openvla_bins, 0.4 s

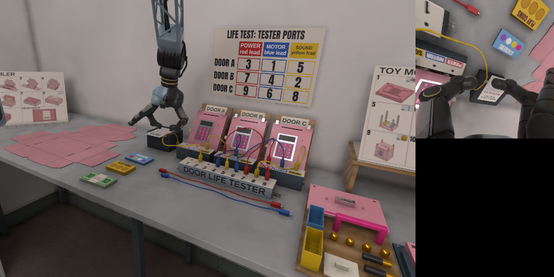R -166 -39 913, -17 86 49, -98 -19 1, 27, tips 0 -27 158, 30 125 157, 0 23 160, -30 125 157. Base. Camera 402, 5 -94 -34

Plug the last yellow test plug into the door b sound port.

117 151 141 120 110 121 37 128 129 128 128 128 127 128 129 128 128 128 127 128 128 128
